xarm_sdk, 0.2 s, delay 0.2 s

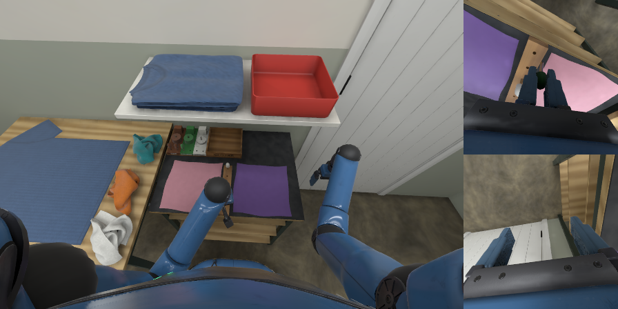R 516 -397 23, 0 0 -100, 0 100 0, 94. L 371 65 85, 19 5 -98, -25 97 0, 17. Head 3 54. Camera 103 3 794, 58 3 -81, 5 -100 0
right.set_servo_cartesian([516.0, -396.6, 22.6, 180.0, 0.0, -180.0])
right.set_gripper_position(850)
left.set_servo_cartesian([370.7, 64.6, 84.7, -179.8, 11.5, -165.6])
left.set_gripper_position(153)
head.move(2.9, 54.4)

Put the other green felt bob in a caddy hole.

right.set_servo_cartesian([515.9, -396.6, 22.7, 180.0, 0.0, -180.1])
left.set_servo_cartesian([418.0, 113.6, 84.3, -180.0, 11.4, -157.6])
left.set_gripper_position(111)
head.move(3.1, 54.4)
